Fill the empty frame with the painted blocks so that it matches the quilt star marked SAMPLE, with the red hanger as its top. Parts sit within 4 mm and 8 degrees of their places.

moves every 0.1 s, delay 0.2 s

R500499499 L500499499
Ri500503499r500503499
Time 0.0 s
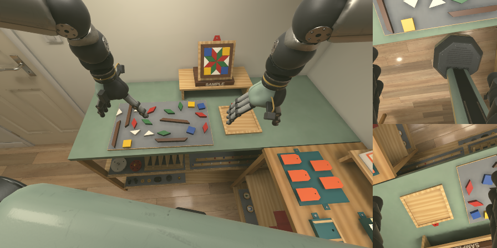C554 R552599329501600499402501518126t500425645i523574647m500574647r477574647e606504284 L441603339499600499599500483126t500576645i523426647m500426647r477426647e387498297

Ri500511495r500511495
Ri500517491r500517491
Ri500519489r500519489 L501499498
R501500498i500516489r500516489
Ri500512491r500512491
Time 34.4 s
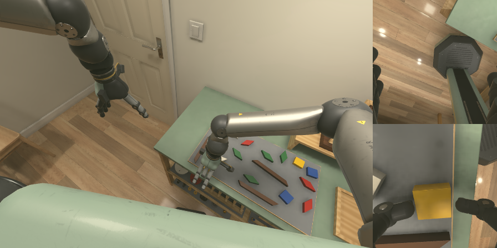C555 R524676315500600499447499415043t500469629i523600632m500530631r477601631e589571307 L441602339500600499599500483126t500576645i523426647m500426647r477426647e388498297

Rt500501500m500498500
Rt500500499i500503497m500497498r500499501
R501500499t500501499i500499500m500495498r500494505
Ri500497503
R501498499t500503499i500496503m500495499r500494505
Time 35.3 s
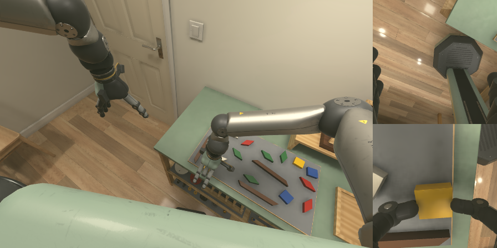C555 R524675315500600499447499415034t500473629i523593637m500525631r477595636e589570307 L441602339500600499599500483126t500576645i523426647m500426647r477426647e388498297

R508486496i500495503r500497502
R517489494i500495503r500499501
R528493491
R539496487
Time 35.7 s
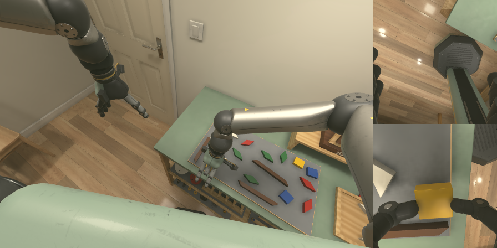C555 R527669314500600499447499415034t500473629i523588640m500525631r477589640e592567307 L441602339500600499599500483126t500576645i523426647m500426647r477426647e388498297

R547499484i500497501r500501499e542491475
R553501482e544491469
R554501482e544491464
R553500482
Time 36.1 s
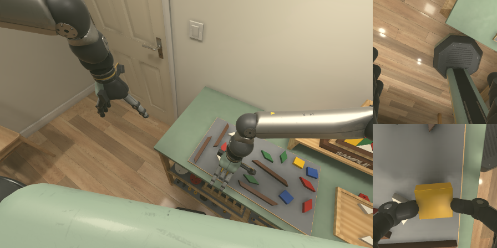C555 R544668309500600499447499415034t500473629i523583642m500525631r477589640e606564299 L441603339500600499599500483126t500576645i523426647m500426647r477426647e387499297

R552500483
R553501482
R553501483
R553501482501500499500
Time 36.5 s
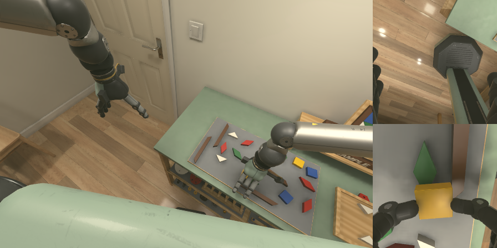C554 R566669302499600499447499415034t500473629i523583643m500525631r477587642e624561281 L441603339500600499599500483126t500576645i523426647m500426647r477426647e387499297

R553500482
R552500482e519490450
R552501483
R552500483
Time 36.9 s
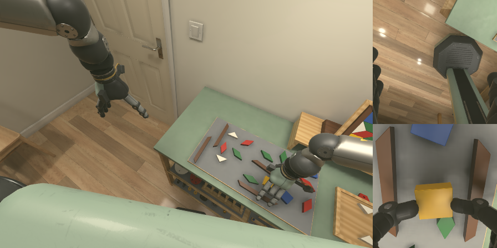C554 R589669294500600500447500415034t500473629i523583643m500525631r477587642e637558258 L441603339499600499599500483126t500576645i523426647m500426647r477426647e387499298

R553500483
R553500482
R553500482
R552500482
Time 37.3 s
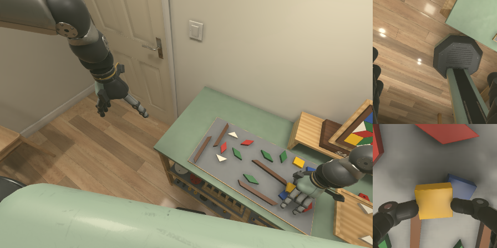C554 R609669288499600500447499415034t500473629i523583643m500525631r477587642e642555237 L441602339499600499599500483126t500576645i523426647m500426647r477426647e387498298

R552501483
R553500483
R552500483500500499500
R551500483
